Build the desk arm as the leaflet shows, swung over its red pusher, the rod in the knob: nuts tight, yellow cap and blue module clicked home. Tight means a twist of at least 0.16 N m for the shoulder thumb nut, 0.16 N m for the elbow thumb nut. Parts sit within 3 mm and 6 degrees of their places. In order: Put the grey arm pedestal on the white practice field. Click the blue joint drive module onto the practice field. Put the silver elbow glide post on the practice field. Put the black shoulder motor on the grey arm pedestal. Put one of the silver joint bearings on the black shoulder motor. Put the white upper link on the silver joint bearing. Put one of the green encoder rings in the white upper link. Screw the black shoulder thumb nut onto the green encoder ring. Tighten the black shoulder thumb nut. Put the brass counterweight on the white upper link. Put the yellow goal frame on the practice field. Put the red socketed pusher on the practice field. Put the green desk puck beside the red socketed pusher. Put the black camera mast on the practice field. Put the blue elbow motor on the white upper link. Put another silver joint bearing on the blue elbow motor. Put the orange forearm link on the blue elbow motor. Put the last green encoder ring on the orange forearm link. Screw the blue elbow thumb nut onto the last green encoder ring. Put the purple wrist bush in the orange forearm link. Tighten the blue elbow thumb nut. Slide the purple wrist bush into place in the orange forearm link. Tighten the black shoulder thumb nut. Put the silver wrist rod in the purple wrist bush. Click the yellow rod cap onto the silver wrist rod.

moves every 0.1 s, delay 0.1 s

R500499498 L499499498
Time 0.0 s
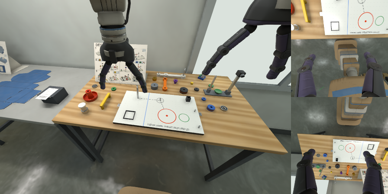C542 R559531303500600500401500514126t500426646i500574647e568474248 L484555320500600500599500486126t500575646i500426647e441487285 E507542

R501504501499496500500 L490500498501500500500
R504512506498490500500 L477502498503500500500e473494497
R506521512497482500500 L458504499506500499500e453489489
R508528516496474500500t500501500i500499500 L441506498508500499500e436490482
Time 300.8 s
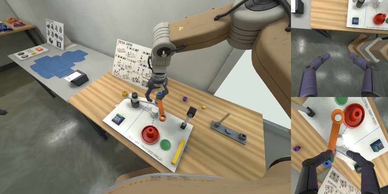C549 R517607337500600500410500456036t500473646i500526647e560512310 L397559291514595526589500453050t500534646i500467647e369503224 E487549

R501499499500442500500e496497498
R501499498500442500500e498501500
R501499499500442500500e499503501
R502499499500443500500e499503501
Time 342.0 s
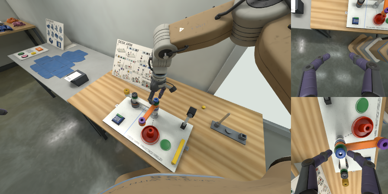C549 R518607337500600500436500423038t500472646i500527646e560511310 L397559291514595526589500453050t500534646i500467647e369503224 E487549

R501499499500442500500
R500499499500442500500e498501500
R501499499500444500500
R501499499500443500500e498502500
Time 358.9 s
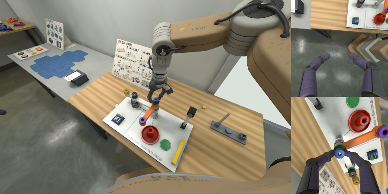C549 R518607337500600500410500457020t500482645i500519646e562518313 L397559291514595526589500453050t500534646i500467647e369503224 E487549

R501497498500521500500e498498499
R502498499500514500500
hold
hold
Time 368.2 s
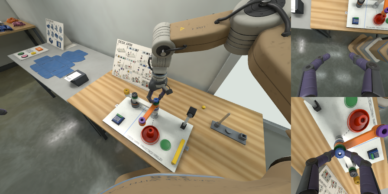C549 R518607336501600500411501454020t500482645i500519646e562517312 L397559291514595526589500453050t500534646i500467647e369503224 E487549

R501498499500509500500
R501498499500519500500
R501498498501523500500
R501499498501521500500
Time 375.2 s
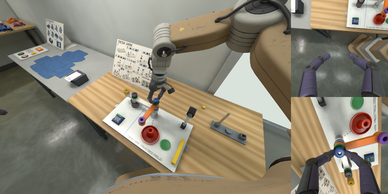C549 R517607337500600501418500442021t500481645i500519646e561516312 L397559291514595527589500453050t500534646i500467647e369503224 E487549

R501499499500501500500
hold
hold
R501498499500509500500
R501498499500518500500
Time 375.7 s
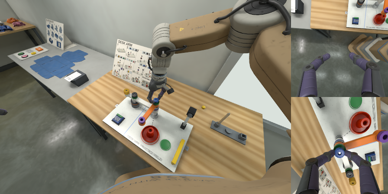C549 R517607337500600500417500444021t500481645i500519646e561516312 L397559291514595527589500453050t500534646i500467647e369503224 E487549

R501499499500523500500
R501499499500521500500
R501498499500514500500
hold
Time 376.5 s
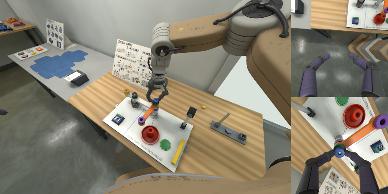C549 R517607337501600500404501473021t500481645i500519646e562518312 L397559291514595526589500453050t500534646i500467647e369503224 E487549

R502498499500523500500
R502498498501521500500e498498499
R501499498501513500500
R501498499500505500500
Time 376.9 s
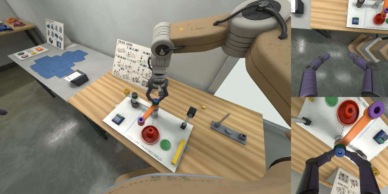C549 R517607336501600500400501501020t500482645i500519646e562519313 L397559291514595526589500453050t500534646i500467647e369503224 E487549

hold
hold
hold
Rt500518492i500472487
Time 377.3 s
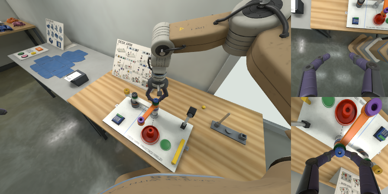C549 R517607337501600500400501505022t500481646i500519647e562518313 L397559291514595526589500453050t500534646i500467647e369503224 E487549

Rt500506498i500490497
Rt500499500i500501500
Rt500497500i500503500
Rt500496500i500505500
Rt500493500i500507500
hold
Ri500503500
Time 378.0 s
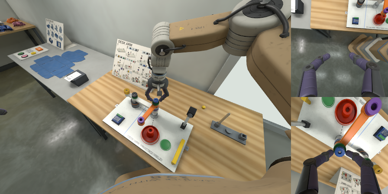C549 R517607337501600500400501506034t500475646i500525647e562518312 L397559291514595526589500453050t500534646i500467647e369503224 E487549

R502499498500497500500
R502499499500479500500
R501499499500460500500
R501499498500450500500
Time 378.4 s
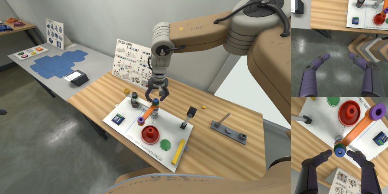C549 R517607337501600500401501485038t500472646i500527647e562518312 L397559291514595526589500453050t500534646i500467647e369503224 E487549

R501499498500448501500t500504500i500495500
R501499498500448501500e495489496
R501498498500452500500t500504500i500495500
R501498498500469500500t500504500i500495500
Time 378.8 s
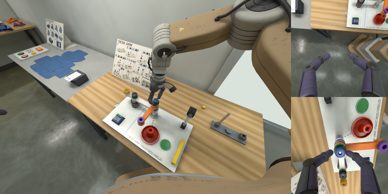C549 R517607336500600500437500422031t500476646i500523647e561514311 L397559291514595526589500453050t500534646i500467647e369503224 E487549

Rt500504500i500495500
Rt500504500i500494500
R502499499t500504500i500500499
Rt500505499i500490497
Rt500515494i500475489
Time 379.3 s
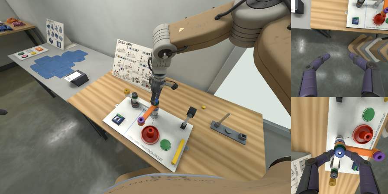C549 R517607336500600500453500412023t500480646i500520647e560512310 L397559291514595526589500453050t500534646i500467647e369503224 E487549

Rt500523489i500462480
Rt500526487i500460477
R502499499t500526487
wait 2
R502499499500511500500
R503499500500520500500
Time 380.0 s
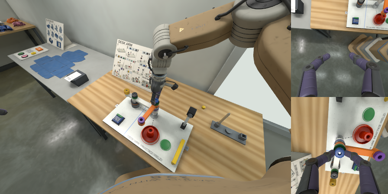C549 R517607336500600500451500413020t500482645i500519646e560512310 L397559291514595526589500453050t500534646i500467647e369503224 E487549

R503499500500515500500
R503499500501506500500
hold
hold
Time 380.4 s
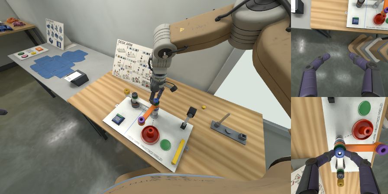C549 R517608336500600500437500423020t500482645i500519646e561514311 L397559291514595527589500453050t500534646i500467647e370503224 E487549

Rt500519491i500469485
Rt500507498i500489497
Rt500499500i500501500
Rt500497500i500503500
Rt500495500i500504500
Rt500488500i500509499
R501499499500500500500t500491501i500510500
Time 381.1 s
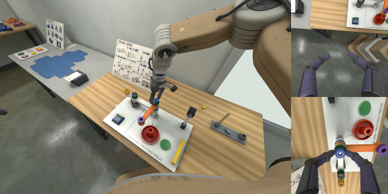C549 R518608337500600501436500423027t500479645i500523647e561513311 L397559292514595527589500453050t500534646i500467647e369503224 E487549

Ri500507500
Ri500502500
hold
R501497499
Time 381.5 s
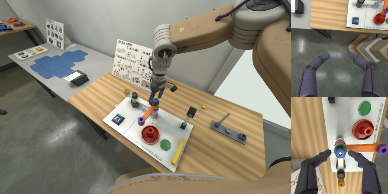C549 R518608337500600500436500423044t500470646i500531647e561513311 L397559291514595526589500453050t500534646i500467647e369503224 E487549

R501490499i500499500
R501483499500498500500t500497500i500501500
R499482495500492500500
R496485491500484500500t500498500
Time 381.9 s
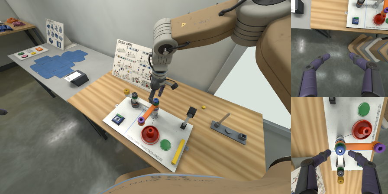C549 R517603336500600501438501421045t500469646i500531646e561511310 L397559291514595526589500453050t500534646i500467647e369503224 E487549

R492490487500475500500
R490494484500470500500
R490496483500467500500e489490493
R490497483500466500500
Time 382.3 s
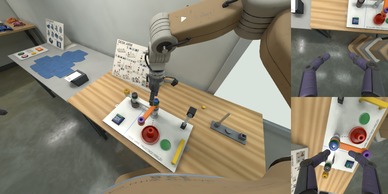C549 R513600331500600501471501404047t500468646i500532646e559507308 L397559291514595526589500453050t500534646i500467647e369503224 E487549

R491499484499467500500
R491500485499467500500
R491500486500467500500
R491500485500467500500
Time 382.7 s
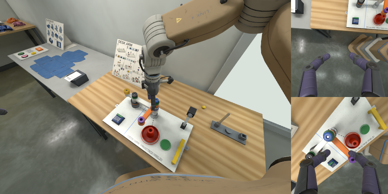C549 R509600325500600500520500402047t500468646i500532646e555503306 L397559292514595526589500453050t500534646i500467647e369503224 E487549

R491500485500467501500
R491500485500467501500
R491501485500466500500e487494492
R491501484500466500500
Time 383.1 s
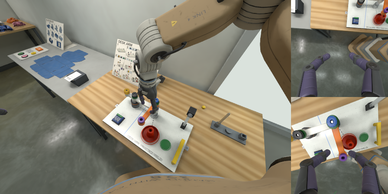C549 R504600319500600501564501423047t500468646i500532646e552501303 L397559292514595526589500453050t500534646i500467647e369503224 E487549

R490501483500468500500
R489502483499470500500
R490502484499474500500
R493501487500481501500
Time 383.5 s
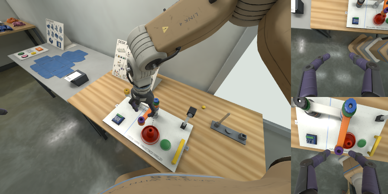C549 R499602313500600500591500459047t500468646i500532646e546499300 L397559292514595526589500453050t500534646i500467647e370503224 E487549

R497500492500490501500
hold
hold
hold
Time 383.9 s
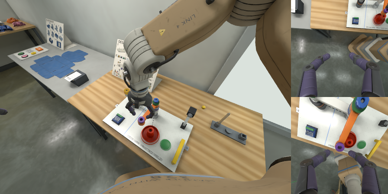C549 R498602310500600500596500472047t500468646i500532646e544499299 L397559292514595526589500453050t500534646i500467647e370503224 E487549

R501499499
hold
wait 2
R501511499e496512506
R501523499e494521510
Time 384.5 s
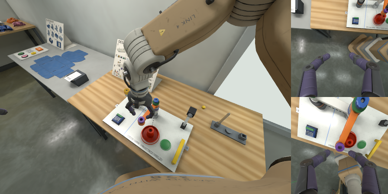C549 R497602310500600500596500472047t500468646i500532646e544499299 L397559292514595527589500453050t500534646i500467647e370503224 E487549

R502524499e493521509
R502517499501500500500e496517507
R501508499e498512505
R501502499
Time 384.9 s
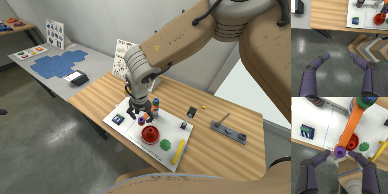C549 R498612310500600500596500471047t500468646i500532646e542506302 L397559292514595526589500453050t500534646i500467647e370503224 E487549

hold
Rt500505500i500495500
hold
Rt500505500
Rt500505500i500495500
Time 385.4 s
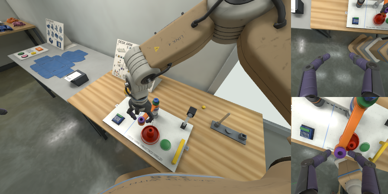C549 R497612310500600500596500471039t500472646i500528646e542508303 L397559292514595527589500453050t500534646i500467647e370503224 E487549

Rt500505500i500495500
Rt500505500
Rt500505500i500495500
Rt500505500i500495500
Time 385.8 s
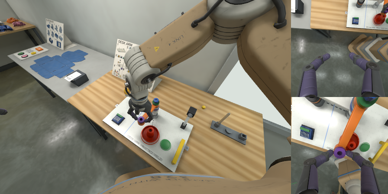C549 R497612310500600500596500471030t500477646i500524646e542508303 L397559292514595526589500453050t500534646i500467647e370503224 E487549

Rt500503499i500495499
Rt500509496i500486495
Rt500515494i500478491
Rt500516494i500476490
Rt500516494
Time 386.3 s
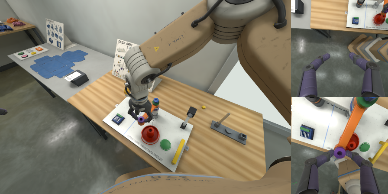C549 R497612310500600500596500471025t500479646i500522646e542508303 L397559292514595526589500453050t500534646i500467647e370503224 E487549

hold
hold
R507499496
R513499493
R516499492
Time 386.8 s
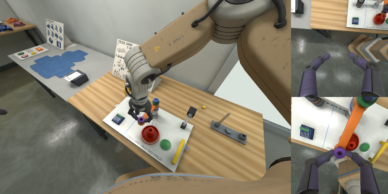C549 R498612310500600500596500471025t500480646i500521646e543507303 L397559292514595526589500453050t500534646i500467647e370503224 E487549

R516499493
R516499494
R517499495
R517499495
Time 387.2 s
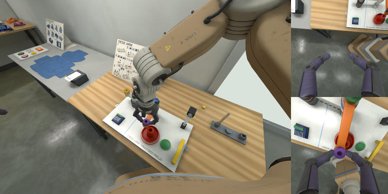C549 R504612307500600500596500471025t500480646i500521646e548506305 L397559292514595527589500453050t500534646i500467647e370503224 E487549

R516499496
R510499497
R504499499
hold
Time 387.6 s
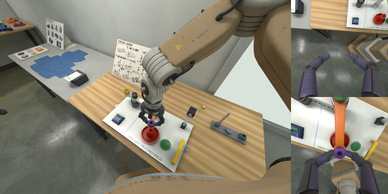C549 R510612306500600500596500471025t500480646i500521646e552505306 L397559292514595526589500453050t500534646i500467647e369503224 E487549

hold
hold
R502499499
hold
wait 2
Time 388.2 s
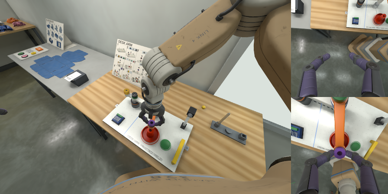C549 R510612306500600500596500471025t500480646i500521646e552505306 L397559292514595526589500453050t500534646i500467647e369503224 E487549

R499499497
R498499495
R499499495
hold
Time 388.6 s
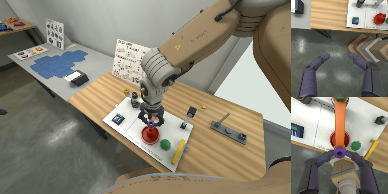C549 R509612305500600500596500471025t500480646i500521646e551505305 L397559292514595526589500453050t500534646i500467647e369503224 E487549

hold
hold
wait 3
R503499502
R505499504
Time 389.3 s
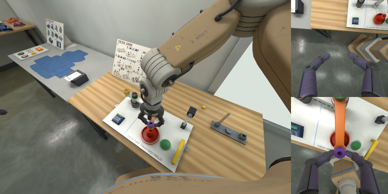C549 R509612305500600500596500471025t500480646i500521646e551505305 L397559292514595526589500453050t500534646i500467647e369503224 E487549

R504499503
hold
hold
hold
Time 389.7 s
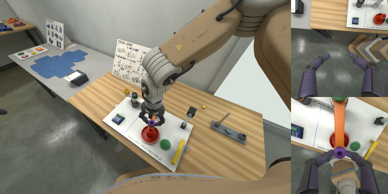C549 R510612306500600500596500471025t500480646i500521646e552505306 L397559292514595527589500453050t500534646i500467647e370503224 E487549

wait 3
R498499498
R496499496
R497499496
R499499497
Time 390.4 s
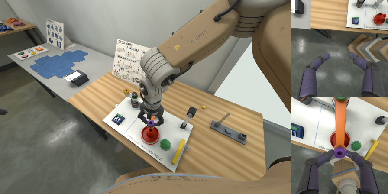C549 R508612305500600500596500471025t500480646i500521646e551505305 L397559292514595526589500453050t500534646i500467647e369503224 E487549

hold
hold
hold
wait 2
R503498500
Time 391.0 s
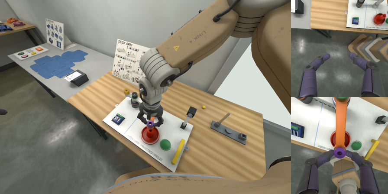C549 R508612305500600500596500471025t500480646i500521646e551505305 L397559292514595526589500453050t500534646i500467647e369503224 E487549

R505498501
hold
hold
hold
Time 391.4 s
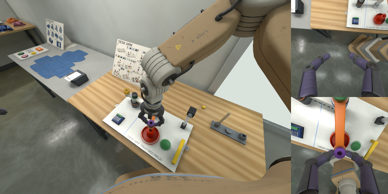C549 R509612305500600500596500471025t500480646i500521646e552505306 L397559292514595527589500453050t500534646i500467647e369503224 E487549

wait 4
Rt500508497i500488496
Rt500501500i500499500
Rt500498500i500502500
Rt500496500i500504500
Rt500489500i500509500
Rt500489500i500510500
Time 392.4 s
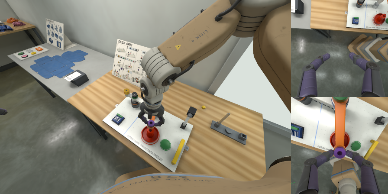C549 R509612305500600500596500471032t500476646i500524646e552505305 L397559292514595526589500453050t500534646i500467647e369503224 E487549

Rt500493500i500506500
hold
R501494499
R501484500500499500500
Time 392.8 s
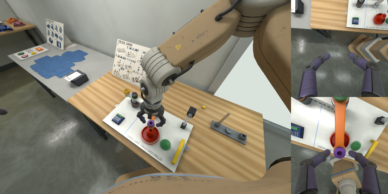C549 R509612305500600500596500471048t500467646i500532646e552505306 L397559292514595526589500453050t500534646i500467647e369503224 E487549

R499478506502496499500t500499500i500501500
R494481515504491499500
R488487527506484499500e486492490
R483494540509476499500e481498492
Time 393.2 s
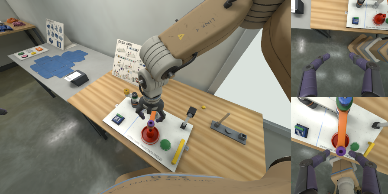C549 R508605309501600503597500478049t500467646i500532646e552501303 L397559292514595527589500453050t500534646i500467647e369503224 E487549

R480499546512470500500e484508499
R481502546514468502500e493515506
R482504546514467503500e502522513
R483506545513468505500e508522515
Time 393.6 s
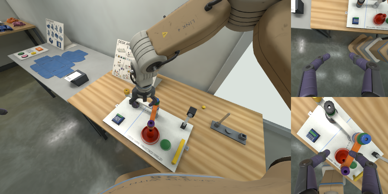C549 R500604327497598518598500518049t500466646i500533646e546503302 L397559292514595526589500453050t500534646i500467647e370503224 E487549

R483507546513468507500e511524516
R483508547512470507500e515530517
R485508542510476507500e512533516
R488507534507483506500
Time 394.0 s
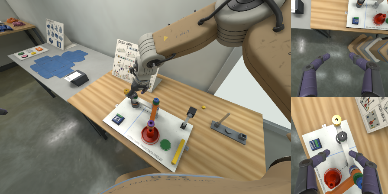C549 R491607347479593529580500560049t500466646i500533646e550513308 L397559292514595527589500453050t500534646i500467647e369503224 E487549

R493504522504489504500
R498501509
R500499501
hold
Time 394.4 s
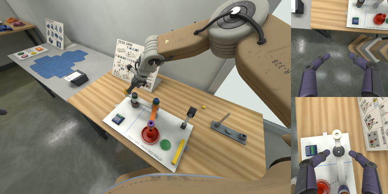C549 R487609358469590530569499573049t500466646i500533646e552519311 L397559291514595527589500453050t500534646i500467647e369503224 E487549

hold
hold
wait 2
R501512498500500501500e500516504
R501523498e501523505
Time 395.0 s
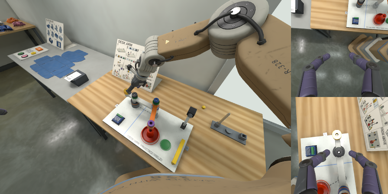C549 R487609358469590530569499572049t500466646i500533646e552519311 L397559291514595526589500453050t500534646i500467647e369503224 E487549

R502524498e499523504
R501517498e496514501
R501509498e496508500
hold
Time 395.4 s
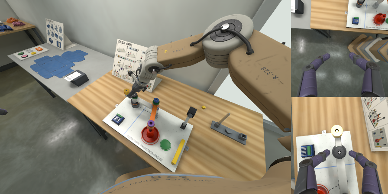C549 R487619357468590530569500572049t500466646i500533646e552527312 L397559291514595526589500453050t500534646i500467647e369503224 E487549

hold
Rt500505500i500495500
hold
hold
